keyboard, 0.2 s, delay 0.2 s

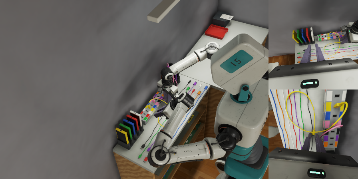R 62 1518 1301, 0 100 0, -72 0 69, 20. L -9 1300 1040, -54 76 35, 56 1 83, 20. Base. Camera 1544, -8 72 69, 99 11 0

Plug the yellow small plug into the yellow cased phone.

R> f2 w1
